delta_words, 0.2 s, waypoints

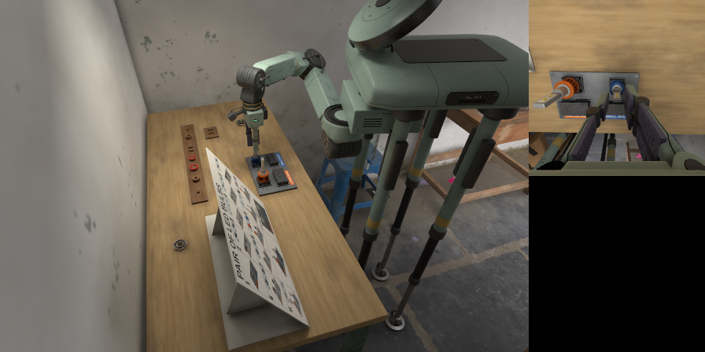R -54 672 955, 0 100 0, -28 0 96, 25. Base. Camera 1657, -2 65 76, 100 3 0

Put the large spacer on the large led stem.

R left 25 up 16 near 2 ccw 2
